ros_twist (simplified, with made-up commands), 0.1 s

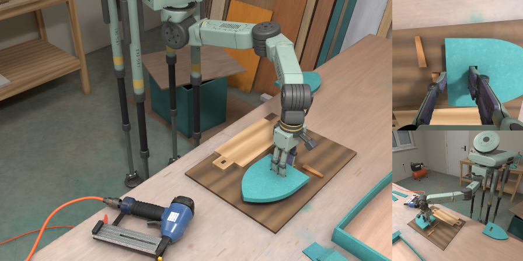R 872 3 54, 0 1 -100, 21 -98 -1, 44. Base. Camera 1560 -692 884, -70 40 -59, 50 87 0

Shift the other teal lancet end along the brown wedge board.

twist: {linear: {x: -0.016, y: 0.037, z: 0.003}, angular: {x: 0.04, y: -0.01, z: -0.71}}
gripper: {position: 0.034}
cmd_vel: {linear: {x: 0.000, y: 0.000}, angular: {z: 0.00}}
